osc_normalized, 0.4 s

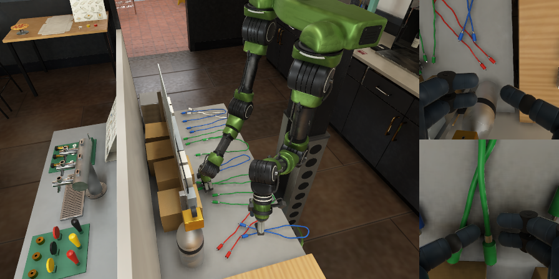R 393 -43 6, 0 0 -100, -16 99 0, 17, tips 0 -18 130, 12 17 130, -12 17 130. L 309 424 350, 0 -18 -98, 20 96 -18, 23, tips 0 20 129, 12 -19 131, -12 -19 130. Base. Camera 590 912 1229, -17 -73 -66, -97 25 -2

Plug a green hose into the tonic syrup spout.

[-0.001, 0.003, -0.040, 0.000, 0.000, 0.000, 0.72, 0.000, 0.000, 0.000, 0.000, 0.000, 0.000, 0.000, 0.000, 0.000, -0.002, -0.001, 0.001, 0.000, 0.000, 0.000, 0.64, 0.000, 0.000, 0.000, 0.000, 0.000, 0.000, 0.000, 0.000, 0.000, 0.000, 0.000, 0.000]
